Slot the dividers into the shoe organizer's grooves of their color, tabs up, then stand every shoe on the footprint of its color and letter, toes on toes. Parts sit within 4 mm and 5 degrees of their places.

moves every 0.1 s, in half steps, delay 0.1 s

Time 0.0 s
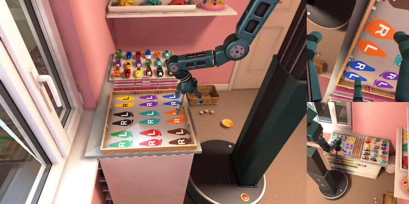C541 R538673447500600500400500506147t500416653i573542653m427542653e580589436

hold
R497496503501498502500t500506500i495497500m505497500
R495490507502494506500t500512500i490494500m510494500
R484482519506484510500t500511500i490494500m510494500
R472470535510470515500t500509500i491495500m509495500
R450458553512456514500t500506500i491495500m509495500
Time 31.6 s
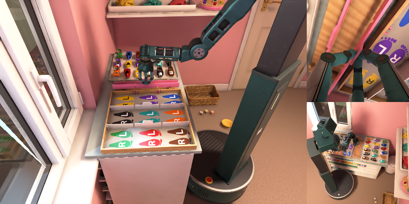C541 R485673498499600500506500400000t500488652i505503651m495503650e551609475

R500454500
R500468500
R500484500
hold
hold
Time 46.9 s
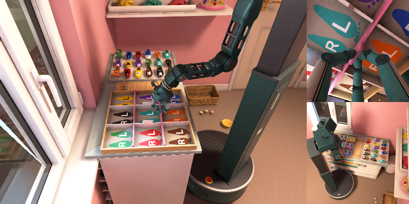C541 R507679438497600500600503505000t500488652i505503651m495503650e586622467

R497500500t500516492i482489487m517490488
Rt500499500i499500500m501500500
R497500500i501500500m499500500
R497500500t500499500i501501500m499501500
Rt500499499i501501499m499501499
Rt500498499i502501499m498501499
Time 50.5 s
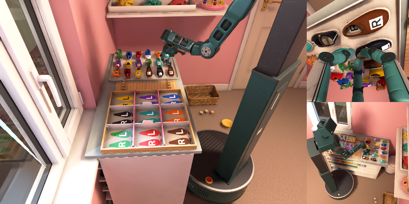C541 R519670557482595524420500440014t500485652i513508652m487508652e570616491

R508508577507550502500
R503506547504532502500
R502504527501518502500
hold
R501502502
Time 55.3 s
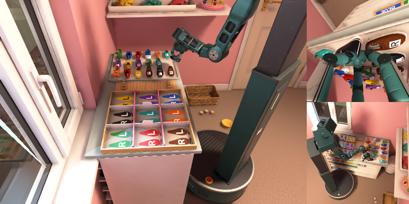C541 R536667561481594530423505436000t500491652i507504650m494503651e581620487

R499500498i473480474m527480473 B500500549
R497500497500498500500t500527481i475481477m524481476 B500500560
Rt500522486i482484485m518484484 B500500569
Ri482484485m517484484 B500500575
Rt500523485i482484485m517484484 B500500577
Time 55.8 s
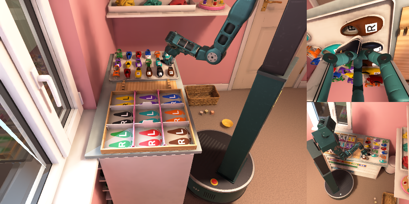C541 R518667545476594525437505422000t500491652i507504650m494503651e576620481

Ri482484485m517484484 B500500577
Ri482484485m517484484 B500500573
Ri482484485m517484484 B501500567
Rt500524485i483484485m517484484 B501500557
Ri483484485m517483484 B501500546
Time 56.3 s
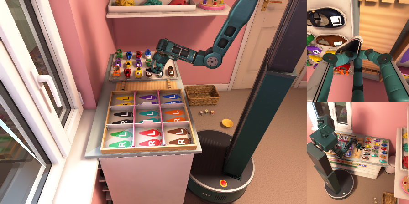C541 R498667518470594518460505409000t500491652i507504651m494503651e571620471

Ri483484485m517483484 B500500533
Rt500524484i483484485m517483484 B500500518
R501498502i483484485m517483484
Ri483484485m517483484
R500500503i483484485m517483484
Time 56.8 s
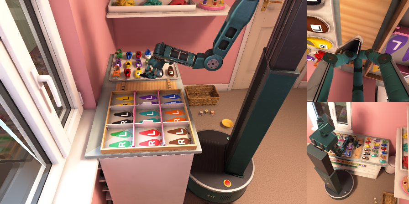C541 R492667506468594515470505405000t500491652i507504651m494503651e570620467

Ri483484486m516483485
Ri483484486m516483485
Rt500525484i483484486m516483485
Ri483483486m516483485
Ri483483486m516483485
Ri483483485m516483485
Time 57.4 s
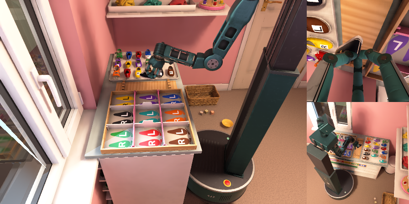C541 R492667506468594515469505405000t500491652i507504651m494503651e570620467

Rt500525483i484483485m516483485
R499500498i484483485m516483485
R496506493500498500500i484483486m516483485
R493510482499496498500i484483486m516483485
R492514478499496498500i484483486m515483485
R490514479500496500500i484483486m515483485
R494516487i484483486m515483485
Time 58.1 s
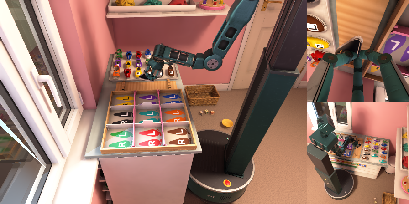C541 R491669503468594514471504404000t500491652i507504651m494504651e569619467

R499520496i484483486m515483486
R500530500t500526483i484483486m515483486
R501540502i485483487m515483486
R500538500i485483486m515483485
R500530500498500501500t500526482i485483486m515482485
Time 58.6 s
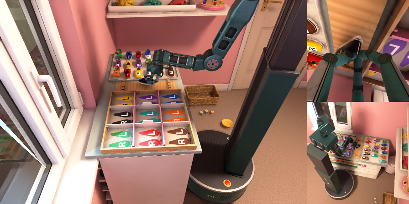C541 R490676502468594514472505404000t500491652i507504651m494504651e569619466

R500520500i485483486m515482486
R500514500i485483486m515482486
R500508500i485483486m515482486
R498504501t500520488i488487491m511487490
Rt500507496i496495497m504495497
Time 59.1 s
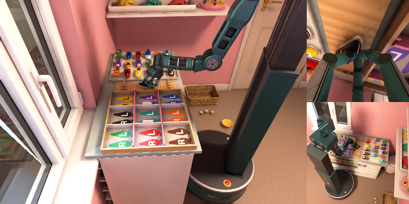C541 R490681502468594513472504404000t500491652i507504651m494504651e568619466

R500500500t500499500i501500500m499500500
Rt500499500
Rt500499500i501501500m499501500
Rt500499499i502501499m498501499
Rt500495499i505503500m495503500
Rt500494500i507504501m494504501
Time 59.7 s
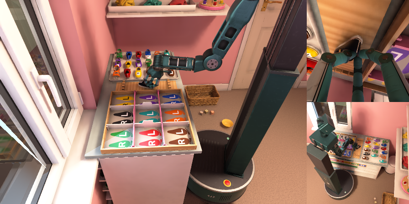C541 R490682502468594513472504404005t500487652i509505651m492505651e568619466

Rt500496500i505503501
Ri502501501m497502501
Rm498501501
R499498498
Rt500500501
hold
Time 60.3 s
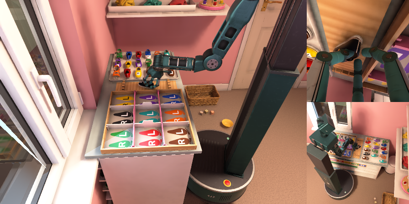C541 R490682502468594513472504404018t500482652i515509652m485509652e568619466

hold
hold
R500496500
R500492500
R500484500
R500474500
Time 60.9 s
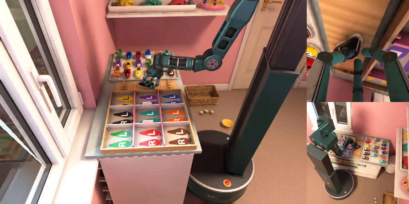C541 R490680502468594513472504404018t500482653i515509652m485509652e568619466

R500464500
R500460500500500497500t500502499i498499500m502499500
R500472500499500493500t500504499i497498499m504498499
R497488500494500487500t500509496i490494495m511494494
R496498501489502475500t500501499i499499499m502499499
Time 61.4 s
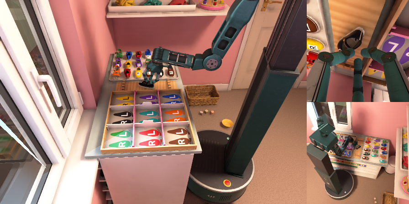C541 R490673501471595512473504404012t500485652i513507651m488507652e568619466

R494500502487502464500t500498501i502501502m497502502
R493498504484502456500
R494498502483502452500
R494498502485502460500
R496498501488502471500
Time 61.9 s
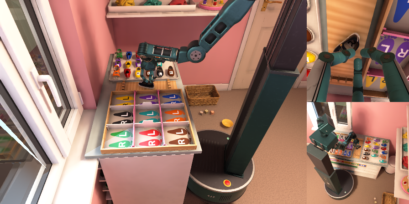C541 R490673502505600500472501404013t500485652i513507652m487508653e549611471

R500500500493502482500
R500498500497500490500
R502500499499500496500
hold
hold
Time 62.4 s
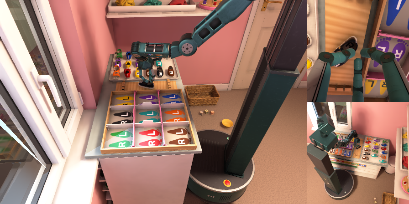C541 R490672502517598495471500404013t500485652i513508653m487508653e538603474

R498514501500498500500
R498528501500496503500
R498534501500496503500
R501534502
R500526500
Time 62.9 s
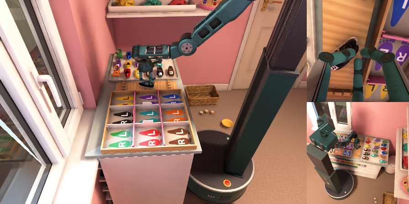C541 R490678502516599495473500404013t500485652i513508653m487508653e538603474

R500518500t500502500i497499500m503498500
R500510500t500504500i496497500m505497500
R498506501t500504500i495497500
Rt500504501i495497500m505497500
Rt500499500i497498500m503498500
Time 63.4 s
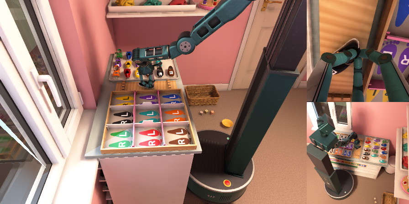C541 R490681502516599495473500404006t500488652i510506653m491505653e536601474

Rt500510494i486492491m514492491
Rt500521486i473485478m526485478
R500496500t500529480i467481467m533481468
R500488500i468481469m531482470
R502474499i469482471m530482472
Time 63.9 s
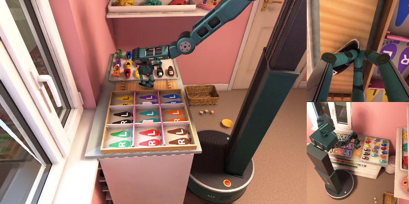C541 R489681502516599495473500404000t500490651i506503651m495503651e536601474

R502462499
R500450500
R500446500
R500454500
R500468500
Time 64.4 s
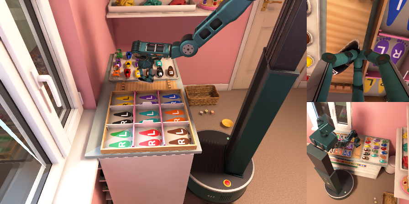C541 R490670502516599495473500404000t500490651i506503651m495503651e539604474

R500484500
R500494500
Ri470481471m529482472
Ri470481471m529482472
R498498501i470481471m529482472
R490492501501506502500i470481471m529482472
R477484498502512506500i470481471m529481472
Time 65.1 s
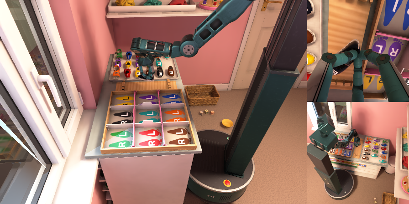C541 R490667502516599495473500404000t500490651i506503651m495503651e540604474

R457472492503524513500i470481471m529481472
R433460486504536520500i470481471m529481472
R411450479502550524500i470480471m529481472
R399446473499558530500i471480471m529481472
R396444468494560534500i471480472m529481473
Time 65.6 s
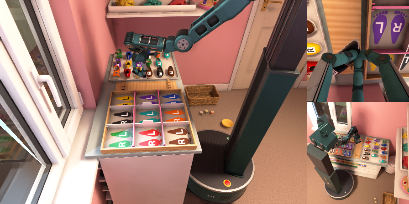C541 R476659499502600495449497414000t500490651i506503651m495503651e530596474

R405448463490558535500i471480472m529481473
R411450457486556533500i471480472m529481473
R417450452482556531500i471480472m529481473
R424448444475556529500i471480472m528481473
R430450439471556527500i471480472m528481473
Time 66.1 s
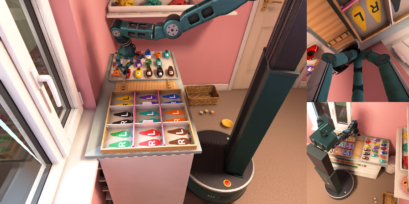C541 R450645489470595493418471451000t500490651i506503651m495503651e518580474

R439448431464556520500i471480472m528481473
R446446425459558514500t500527481i471479472m528481473
R459444422458558507500i471479472m528480473
R474448420459556498500i471479472m528480473
R485452421461552491500i471479472m528480473
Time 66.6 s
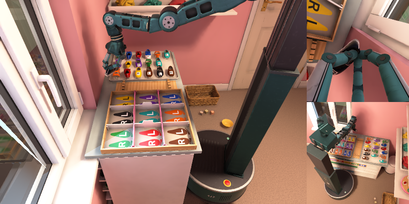C541 R435632470450586486413451509000t500490651i506503651m495503651e514572472

R493454424463550484500i471479472m528480473
R504458431468550478500i471479472m528480473
R510460434472548474500t500528480i471479471m528480473
R515462437478548471500i471479471m528480473
R520462441484546469500i472479471m528480473
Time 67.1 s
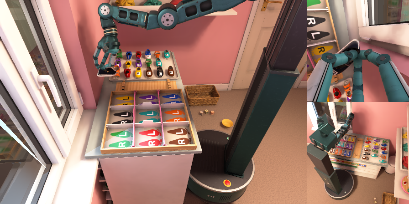C541 R434620450456588482424474560000t500490651i506503651m495503651e511568467

R526466441487546466500i472479471m528480473
R526466444490548467500i472479471m528480473
R525472450494544468500i472479472m527480474
R523476456498538470500i472479472m527480474
R520486468500530479500i472479472m527480474
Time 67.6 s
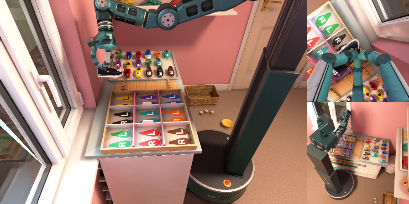C541 R440611436476596487452500588000t500490651i506503651m495503651e511566460

R514494480501520486500i472479472m527480474
R509500492i472479472m527480474
Ri472479472m527480474
Ri472479472m527480474
Ri472479472m527480474
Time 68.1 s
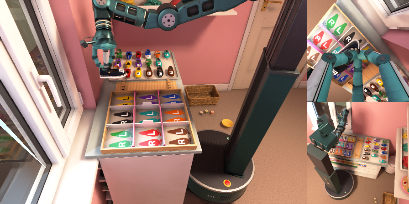C541 R444609431486599491466504594000t500490651i506503651m495503651e511566457

Ri472479472m527480474
R500500500i472478472m527480474
R500502500i472478472m527480474
R500508500i472478472m527480474e500508500
R500518500i472478472m527480474e500518500
R500530500i472478472m526480474e500530500
R500540500i472478472m526480474e500538500
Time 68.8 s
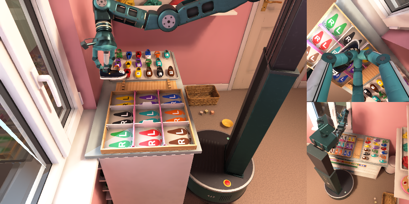C541 R444612431486599490466504594000t500490651i506503651m495503651e511567457

R500548500i473478472m526480474e500542500
R500550500i473478472m526480475e500542500
R500544500i473478472m526480475e500540500
R500536500i473478472m526480475e498538501
R500536500i473478472m526480475e498540501
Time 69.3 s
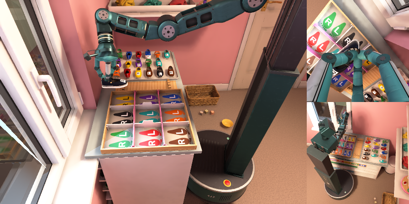C541 R444623431486599490466504594000t500490651i506503651m495503651e511578457

R500540500i473478472m526480475e498542501
R500544500i473478472m526480475e500544500
R500544500i473478472m526480475e500544500
R500542500i473478472m526480475e500542500
R500538500i473478472m526480475e498540501
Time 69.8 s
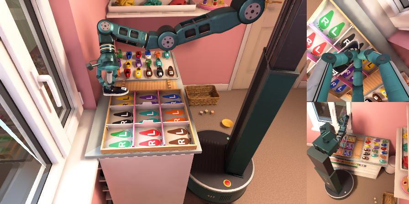C541 R444634431486599490466504594000t500490651i506503651m495503651e511589457

R500540500i473478472m525480475e500542500
R501544502i473478473m525480476e500544500
R501544502i473478473m525480476e500542500
R500540500i473478473m525480476e500540500
R500538500i473478473m525480476e500540500
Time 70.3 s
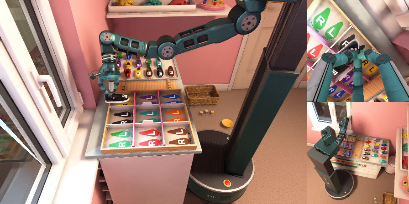C541 R444645431486599490466504594000t500490651i506503651m495503651e511600457

R500540500i473478473m525480476e500540500
R500540500i473478473m525480476e500540500
R500538500i473478473m525480476e500540500
R500538500i473478473m525480476e500540500
R500540500t500528479i474478473m525480476e500540500
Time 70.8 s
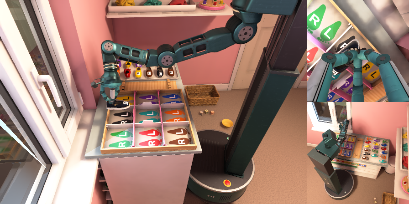C541 R444656431486599490466504594000t500490651i506503651m495503651e511611457

R500540500i474477473m525479476e500540500
R500538500t500528480i474477473m525479476e500540500
R500532500i474477473m525479476e498538501
R500522500i474477473m524479476e498532501
R500510500i474477473m524479476
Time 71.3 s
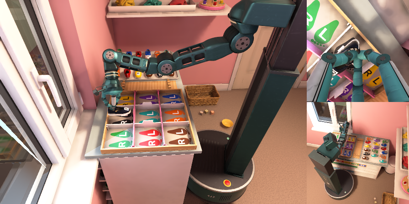C541 R444666431486599490466504594000t500491651i506503651m495503651e511621457

Ri474477473m524479476
Ri474477473m524479477
Ri474477473m524479477
Ri474477473m524479477
Ri474477473m524479477
R502516499499502498500i474477473m524479477
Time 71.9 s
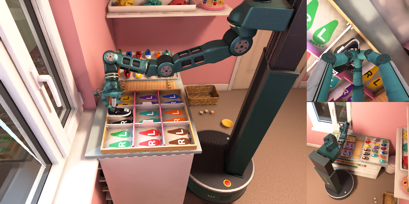C541 R444667431486599490466504594000t500491651i506503651m495503651e510623457

R503538497i474477473m524479477
R502552499497502500500i474477473m524479477
R502550499i474477473m524479477
R501542502i474477473m524479477
R501534502i474477473m524479477
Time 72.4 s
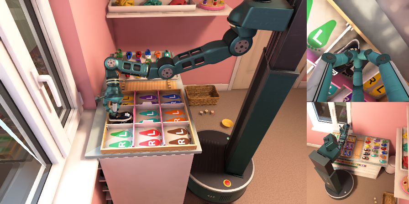C541 R444676430486598489467506594000t500491651i506503651m495503651e512626457

R500524500i474477473m524479477
R500516500i474477473m523479477
R500510500i474477473m523479477
R500506500t500527481i474479474m524481478
Rt500514492i487489490m512490491
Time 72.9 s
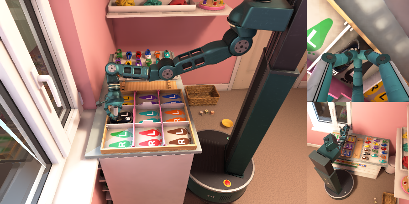C541 R444682431486598489467506594000t500491651i506503651m495503651e512627458

Rt500499500i499500500m501500500
Ri501500500m499500500
Rt500499500i501501500m499501500
Rt500499499i501501499m498501499
Rt500498499i502501499m497502499
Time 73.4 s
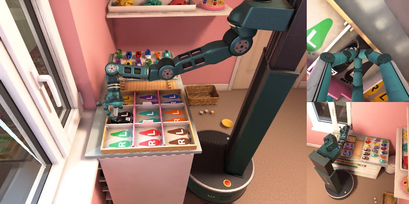C541 R444682431486598489467506594003t500487651i508505652m493504651e512627457

Rt500495500i506503500m492504500
Rt500493501i506504501m492505501
Rt500496502m495503502
Rt500500501
hold
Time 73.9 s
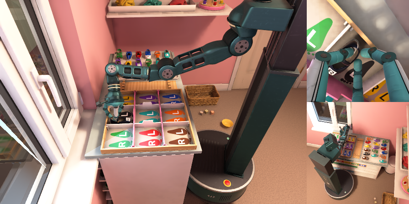C541 R444682431486598489467506594018t500481652i514508652m485509651e512627458

R498500501i501501501
hold
hold
hold
R500496500
R503492500
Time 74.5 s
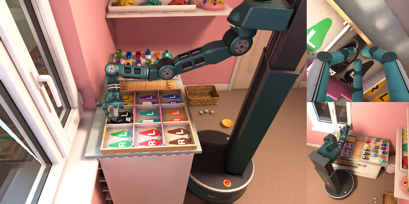C541 R444682431486598489467506594019t500482652i515509653m485509652e512627458

R503484500
R500476500
R500462500
R502456499499502498500t500502500i498499500m502499500
R505466493t500505498i493496497m506496497
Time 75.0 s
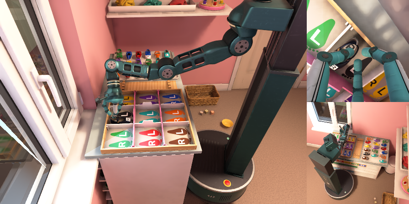C541 R444676431486598489467506594018t500482652i515509653m485509652e512627458

R510482484500502500500t500502500i498499500m502499500
R525490458503504500500t500505498i493496496m507496497
R539488432503506500500t500510495i487492492m513492492
R556488405503510500500t500499501i502501501m498501501
R567490388501512502500t500495503
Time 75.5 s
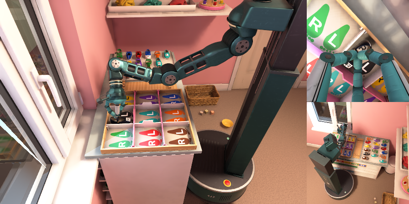C541 R450671421486599491471505595000t500491649i506504648m494504649e515633453

R572494378500512500500
R571496377502512499500
R571496377503514500500
R572498378503514500500
R574498377501512502500
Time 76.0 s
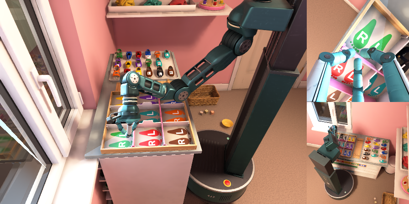C541 R469669389484599494482503598013t500485653i513507652m487507652e526644436

R574500377501512502500
R571502377501512502500
R569504381500512500500
R562508394500512500500
R551510415500510500500
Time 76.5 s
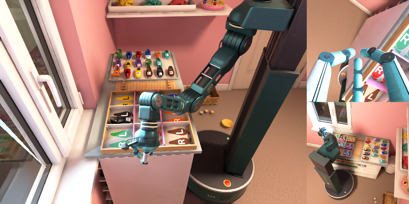C541 R487670358483599498493501600013t500485653i513507652m487507652e538644417

R534510442500506500500
R520508465
R508506485500502500500
hold
hold
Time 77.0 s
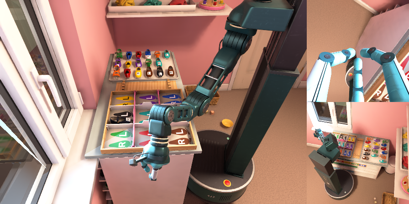C541 R494672346483599499498500600013t500485653i513507652m487507652e544642409

hold
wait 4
B500500498
B500500492
B499500484
R500500503 B498500474
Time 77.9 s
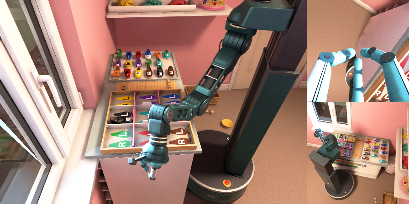C541 R493672348483599500499500600013t500485653i513507652m487507652e543642410

R498500504 B497500466
B497500457
B497500450
B497500443
R498500501 B496500437
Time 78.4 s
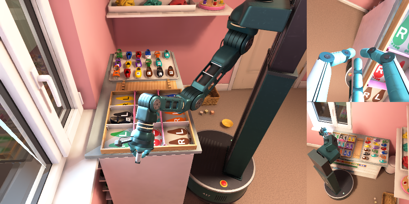C541 R479672366483599502514500599013t500485653i513507652m487507652e539642419

B495500431
B495500426
B495500422
B495500418
B494500415
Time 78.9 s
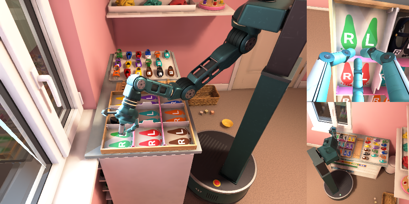C541 R463672402484599506539500592013t500485653i513507652m487507652e534642437

R501500502 B494500413
B494500413
B494501413
B494501414
B495501416
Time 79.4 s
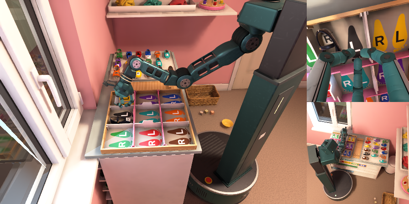C541 R456672449487599510565500576013t500485653i513507652m487507652e534642460

B495501420
B495501424
B495500428
B496500433
B496500439
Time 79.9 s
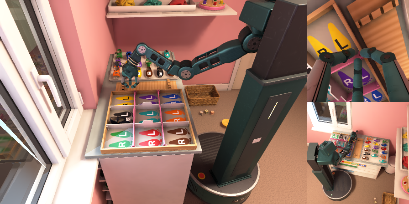C541 R462672491490599514583500555013t500485653i513507652m487507652e541642480

B496500446
R499500498 B497500454
B498500461
B498500469
R500500500 B498500478
